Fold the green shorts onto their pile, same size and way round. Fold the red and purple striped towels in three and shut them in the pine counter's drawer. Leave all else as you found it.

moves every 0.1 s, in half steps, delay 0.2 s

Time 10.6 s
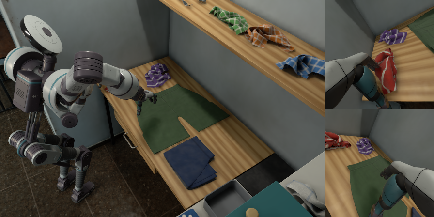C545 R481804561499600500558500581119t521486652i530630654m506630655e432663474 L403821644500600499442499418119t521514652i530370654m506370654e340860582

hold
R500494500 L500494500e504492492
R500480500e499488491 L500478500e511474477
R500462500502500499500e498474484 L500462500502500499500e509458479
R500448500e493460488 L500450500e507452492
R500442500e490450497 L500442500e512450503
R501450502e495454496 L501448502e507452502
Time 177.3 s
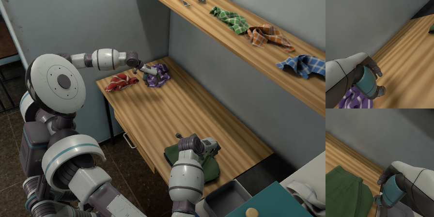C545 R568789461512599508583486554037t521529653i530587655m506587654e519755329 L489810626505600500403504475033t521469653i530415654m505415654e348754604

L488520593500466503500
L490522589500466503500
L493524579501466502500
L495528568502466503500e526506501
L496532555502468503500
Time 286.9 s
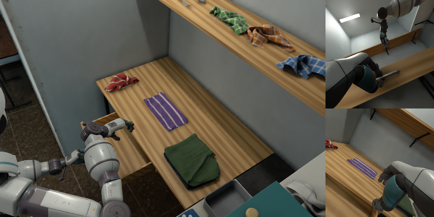C545 R453794497526594523571465562061t521517653i530599654m506599655e465759360 L398866503590533528471594481000t523448652i533434654m506440651e243838444

L488498494
L488498494
L486498495
L486496495
L488496494
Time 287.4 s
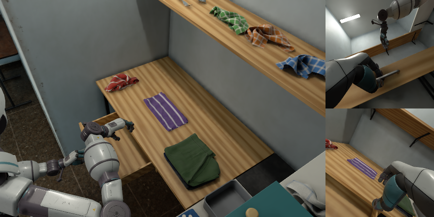C545 R453794497526594523571465562061t521517653i530599654m506599655e465759360 L395866501590533528471594481000t523448651i533434654m506440651e240837443

L488498494
L485498493
L485498493
L488498494
L488498494
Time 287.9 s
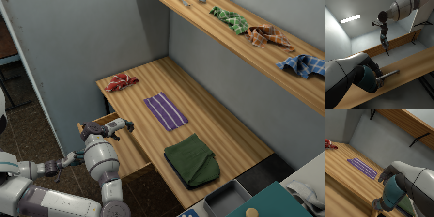C545 R454794497526594523571465562061t521517653i530599654m506599655e465759360 L392866499590533528471594481000t523448651i533434654m506440651e238836441

L488498494
L486498495
L486498495
L485498493
L485498493
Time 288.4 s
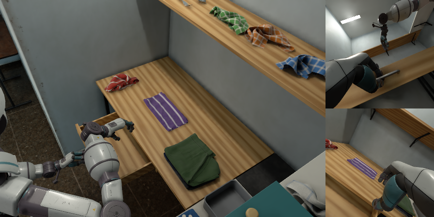C545 R453794497526594523571465562061t521517653i530599654m506599655e465759360 L390866498590533528471594481000t523447651i533434654m506440651e236834440

L488498494
L488498494
L488498494
L486498495
L486498495
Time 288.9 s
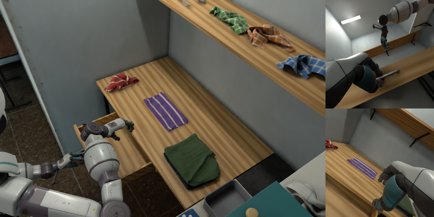C545 R453794497526594523571465562061t521517653i530599654m506599655e465759360 L387866496590533528471594481000t523447651i533434654m506440651e234833439

L486498495
L486498495
L488498494
L488498494
L485498493
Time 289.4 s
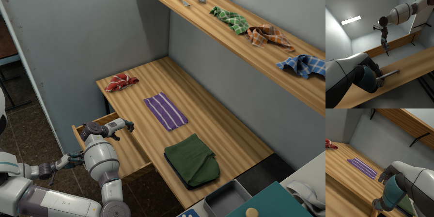C545 R453794497526594523571465562061t521517653i530599654m506599655e465759360 L384866494590533528471594481000t523447651i533434654m506440651e232831437

L485498493
L486498495
L488498494
L488498494
L486498495
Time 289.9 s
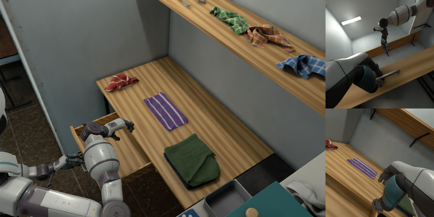C545 R453794497526594523571465562061t521517653i530599654m506599655e465759360 L382866492590533528471594481000t523447651i533434654m506440651e230830436

L486498495
L485498493
L485498493
L486498495500502500500
L486498495
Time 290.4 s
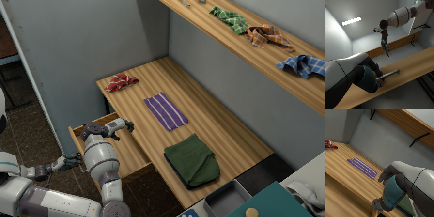C545 R454794497526594523571465562061t521517653i530599654m506599655e465759360 L379866491590533528471594481000t523447651i533434654m506440651e228828435

L486498495
L488498494
L488498494
L486498495
L485498493
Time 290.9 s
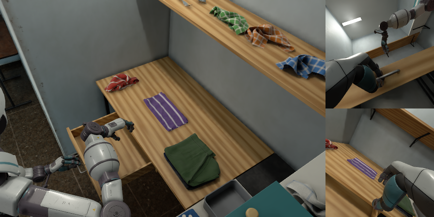C545 R453794497526594523571465562061t521517653i530599654m506599655e465759360 L377866489590533528471594481000t523447651i533434654m506440651e226826434

L485498493
L486498495
L488498494
L488498494
L486498495
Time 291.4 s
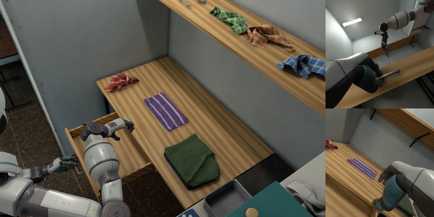C545 R453794497526594523571465562061t521517653i530599654m506599655e465759360 L374866487590533527471594481000t523447651i533434654m506440651e224825433

L486498495
L486498495
L485498493
L485498493
L486498495
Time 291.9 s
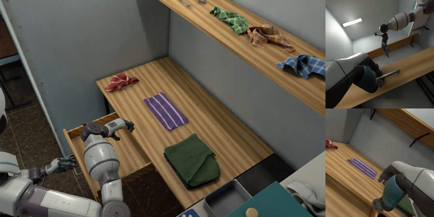C545 R453794497526594523571465562061t521517653i530599654m506599655e465759360 L371866486590533527471594481000t523447651i533434654m506440651e222823432

L486498495
L486498495
L486498495
L486500495
L486500495
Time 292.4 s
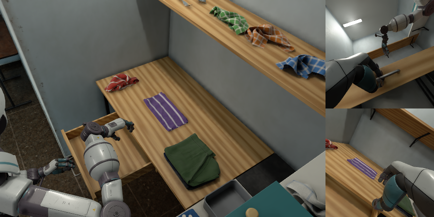C545 R454794497526594523571465562061t521517653i530599654m506599655e465759360 L369866484590533528471594481000t523447651i533434654m506440651e220821431

L485498493
L485498493
L486498495
L486498495
L486500495
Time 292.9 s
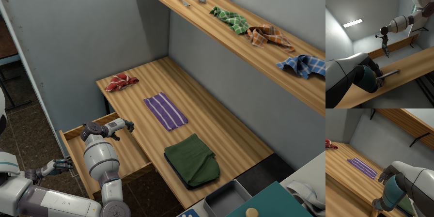C545 R453794497526594523571465562061t521517653i530599654m506599655e465759360 L366866482590533528471594481000t523447651i533434654m506440651e218819429

hold
L494498499
hold
hold
L494498499
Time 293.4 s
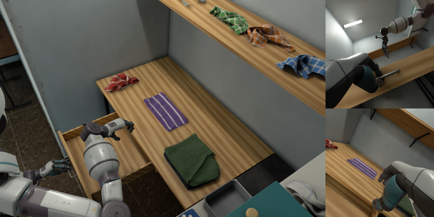C545 R453794497526594523571465562061t521517653i530599654m506599655e465759360 L364866481590533528471594481000t523447651i532435654m506440651e217818429

L490498497
L486500495
L485500493
L500500500500500500500
hold
hold
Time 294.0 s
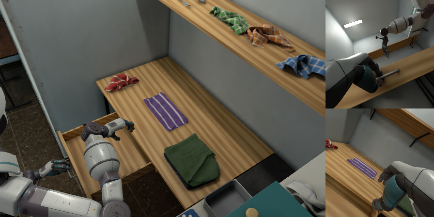C545 R454794497526594523571466562061t521517653i530599654m506599655e465759360 L364866481590533528471594481000t523447651i533434654m506440651e217818428

L496498498
hold
hold
L492498496
L487498492
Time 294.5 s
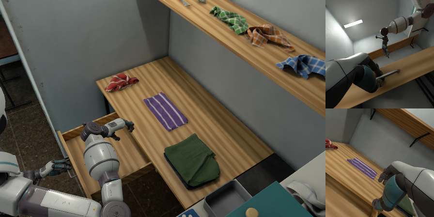C545 R454794497526594523571465562061t521517653i530599654m506599655e465759360 L364866481590533528471594481000t522446651i532435654m506440651e217818428

L483498490
L500500500500500500500m500503499
hold
L496498498
Lt503477490
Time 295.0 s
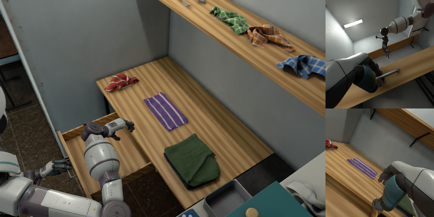C545 R454794497526594523571466562061t521517653i530599654m506599655e465759360 L365866481590533528472594481000t522446651i532435653m506440651e218818428

Li497516493
L500500500
hold
hold
hold
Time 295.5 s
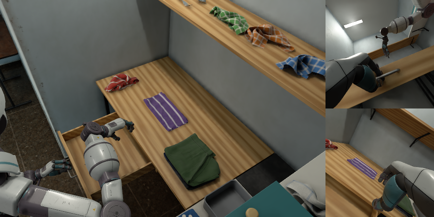C545 R453794497526594523571465562061t521517653i530599654m506599655e465759360 L365866481590533528472594481000t522445651i533435654m506440651e218818428

L500500500
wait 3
Lt503479489
Lt501490495i499507497m500501500
Lt499502499i501498500m499499500
Lt499503500i501497501
Lt499504500i501496501m499496501
Lt499509501i500493501m499490502
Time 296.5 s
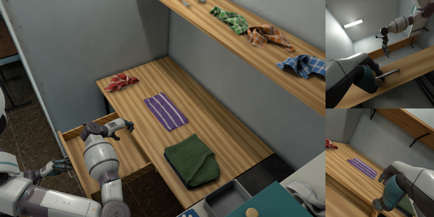C545 R453794497526594523571465562061t521517653i530599654m506599655e465759360 L365866481590533528472594481000t522447650i534434654m505440651e218819429

Lt498513502i498491501m499487503
Lt499510501m501489502
Lt500506501i498496500m500493502
Li498499500m500493502
Lt501501501m501494502
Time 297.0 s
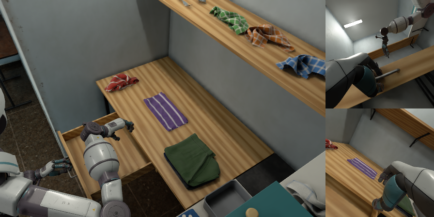C545 R453794497526594523571465562061t521517653i530599654m506599655e465759360 L364866481590533528471594481013t520460652i532424655m505428653e218818429

Lt501503501i499496500m501490502
Lt501507501i499493500m502486502
Li499493499m501484501
Lm501486501
hold
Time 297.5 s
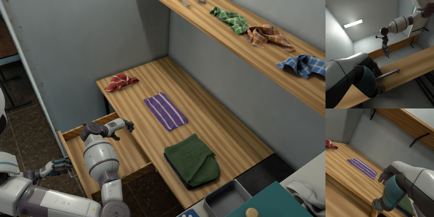C545 R453794497526594523571465562061t521517653i530599654m506599655e465759360 L364866481590533528472594481026t521466653i530418655m507419654e218818428

Lm500494502
Lm499496502
Lm499497502
Lm499499502
hold
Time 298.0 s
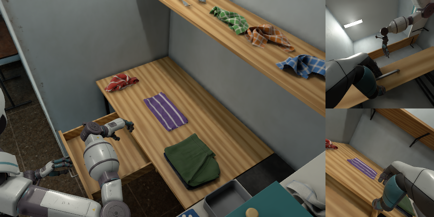C545 R453794497526594523571465562061t521517653i530599654m506599655e465759360 L364866481590533528472594481035t521468654i530415654m507411654e218818428

Lm499500501
Lm499501500
Lm499502500
L489496495t500501500i500499500m499500500e484492509
L465488483m499500500e458472523
L448472486501502502500t500504499i500497500m501498499e434456545
R501498502 L445454506502506506500t500507499i500494500m501496499e426446554
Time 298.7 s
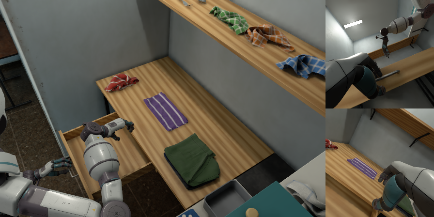C545 R453794497526594523571465562061t521517653i530599654m506599655e465759360 L363866480590533528471594481034t521469654i530415654m505413655e217818429

R505500504498500501500 L450438526503510510500t500507500i500493500m501494499e427440556
R512500506 L457418543504512512500m500496500e427432563
R516500508 L467410549505512514500e431430572
R517502510498500501500 L474410549505512514500
R517500513 L486420545504512512500t501503500i500497500m500497500
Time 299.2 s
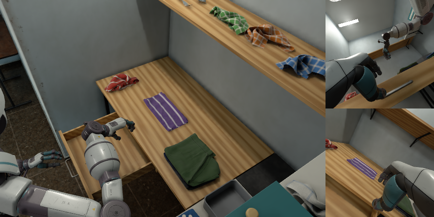C545 R455793498526594522571466562061t521517653i530599654m506599655e466758361 L349850486589540522462591486048t521476653i530408654m506407654e198803443

R517500513500500503500 L499434543503512510500t501506500i500494500m500494500
R518502514500500503500 L513448548501510509500
R518504514498502501500 L525456558500510507500t500504500
R519504516498502501500 L536460570500510507500
R519504519498500501500 L546462580499510508500i500499500
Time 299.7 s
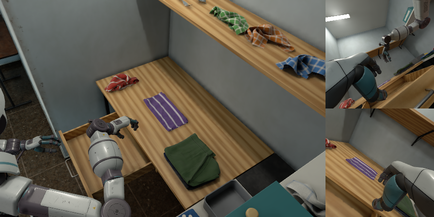C545 R460794501524595521572468562061t521517653i530599654m506599655e466758362 L348832498586550513450587493060t521482653i530402654m506402654e186789466

R521506519498500501500e502494513 L552464588499510508500
R521508519500502503500e503494515 L557468592501510509500
R523508521500502503500 L560472592501510509500
R521510522497500502500 L560474592500510507500
R523508521 L559476588500508510500
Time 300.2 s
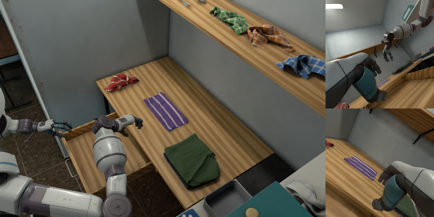C545 R465796506522596519573471561061t521517653i530599654m506599655e466757366 L362823521582557503443582499061t521483653i530401654m506401654e193788502

R523508521500500503500 L558480579499504513500
R523510521500500503500 L559480571499498513500
R524510522498502504500 L565480562499492516500
R521510522e501496522 L566484553499490518500
R521508522498500501500 L563486543500490517500
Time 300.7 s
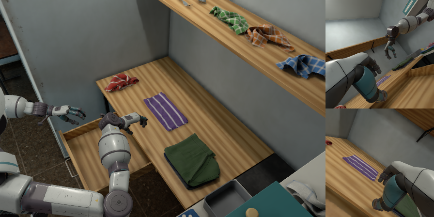C545 R471798512520596517574474562061t521517653i530599654m506599655e467758371 L378817542575566499434575500062t521483653i530401654m506401654e208780536

R520508520498500501500 L561486537501490514500
R516510518498500504500 L562488531499490513500
R517510517 L562490527499490513500e564522537
R519510519498500501500 L560492525499492513500e566534526
R517510520498500501500 L563492526498492514500e573554516
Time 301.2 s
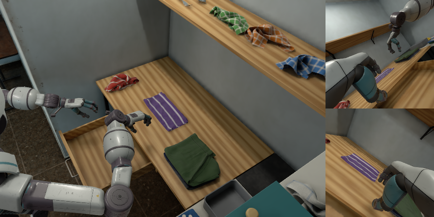C545 R476801517518597515575477562061t521517653i530599654m506599655e467758377 L395814553565576504424565493062t521483653i530401654m506401654e225780551

R518508521500500503500 L570492528498492514500e584570506
R521514522500502503500 L573492529498492514500e596586497
R524514527498502501500 L582490532499490516500e620600484
R526520528497500502500 L590494536499488518500e638588489
R530514530498500504500 L594492541499488518500e640552505
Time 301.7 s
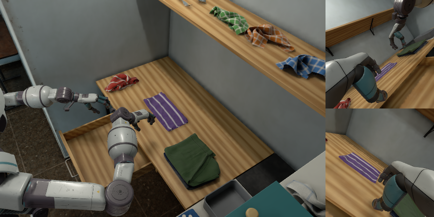C545 R481804523516598513576480562061t521517653i530599654m506599655e466758382 L413812561553584506417554487062t521483653i530401654m506401654e246794556

R530518530498500504500 L591494543499488518500e632524515
R531520532498502504500 L586498546497486520500e627510514
R529518533498502504500 L584502550494484519500
R530520535497500502500 L582508552494484519500
R530522535497500502500 L584512550494484519500
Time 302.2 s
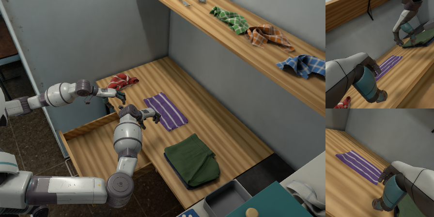C545 R489809531512599510577485562061t521517653i530599654m506599655e465759392 L437811572536593508410537476062t521483653i530401654m506401654e282807557

R533522535498502504500 L585516552494484519500
R534524537498502504500e490498547 L583520553494484519500
R535526539498500504500 L582524554494484519500
R534524537497500502500 L580524553495484516500
R527520530497502502500 L566522543495486514500
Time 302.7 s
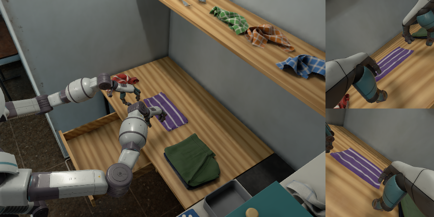C545 R498815541508600506578490562061t521517653i530599654m506599655e463760404 L459815585516599505409517462062t521483653i530401654m506401654e315803557

R519514523 L548518532497490510500
R511506512500500500500 L523510518501494504500
hold
hold
R497498500
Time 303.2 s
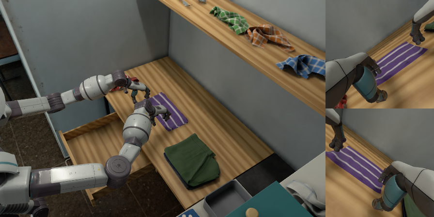C545 R504820547505600504579494561061t521517653i530599654m506599655e460760414 L472819593506600502412506454062t521483653i530401654m506401654e337795555

hold
hold
L501504502
hold
hold
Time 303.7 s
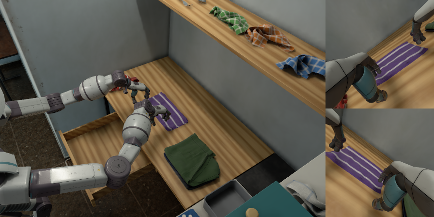C545 R503819547506600504579493562061t521517653i530599654m506599655e460761414 L471820593506600503412507454062t521483653i530401654m506401654e337795555

hold
B505501500
B518502501
B534503501
B544504501
B544505501
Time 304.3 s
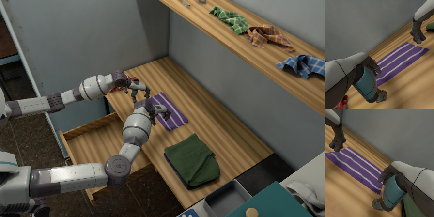C545 R504819548506600504578493562062t521517653i530599654m506599655e462761416 L472819594507600503412508454062t521483653i530401654m506401654e339796557

B534504501
B517502501
hold
hold
hold
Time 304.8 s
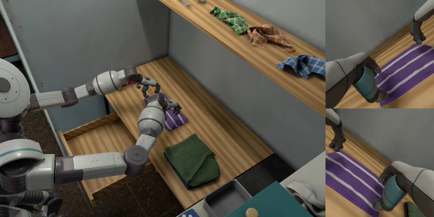C545 R521821563505600503578494562062t521517653i530599654m506599655e477761429 L489822609506600503412506453062t521483653i530401654m506401654e353795569

hold
hold
hold
hold
hold
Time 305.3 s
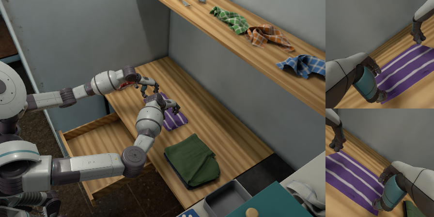C545 R519820562506600504578493562062t521517653i530599654m506599655e476761428 L487820608506600503412507453062t521483653i530401654m506401654e352796568

hold
R508510504498500501500 L508510507498500501500
R515518507 L517518513498500504500
R516524508498502504500 L521522515498498504500
R518528507496502505500 L522526516498498504500
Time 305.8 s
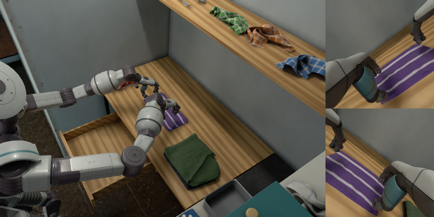C545 R519820562506600504578493562062t521517653i530599654m506599655e476761429 L487820608506600503412507453062t521483653i530401654m506401654e353795568

R516530505496502505500 L519532516498498507500
R515532507498502504500 L517534513498498507500
R509536506498502504500 L511536509498500504500
R506536501 L506536505500500503500
R501534502498502501500 L504536505
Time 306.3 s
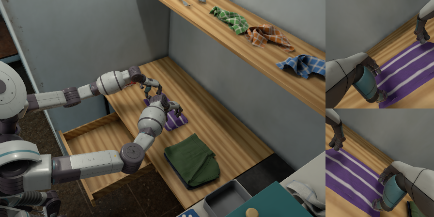C545 R524827564501600501579498561062t521517653i530599654m506599655e473763435 L492828612501600500412501452062t521483653i530401654m506401654e361792566

R500534500 L501536502
R500530500e495508504 L500532500500500500500
R500524500e498504501 L500526500
R500512500 L502514499
hold
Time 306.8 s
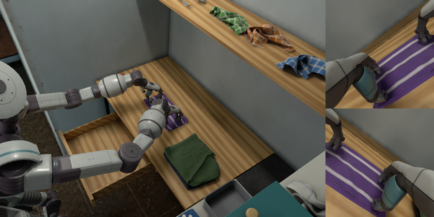C545 R524837564500600500580501560062t521517653i530599654m506599655e470767438 L493838613499600500412499452062t521483653i530401654m506401654e363794564

hold
hold
hold
hold
hold
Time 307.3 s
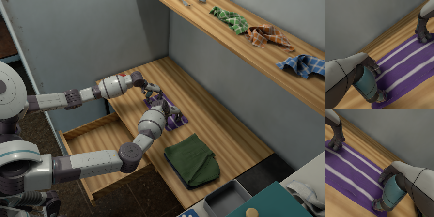C545 R524838564500600500580500560062t521517653i530599654m506599655e470767438 L493839613499600500412499452062t521483653i530401654m506401654e363794563

hold
L499498498
hold
L500500500
hold
R500502500 L500502500
R500506500 L500504500
R500508500 L500506500
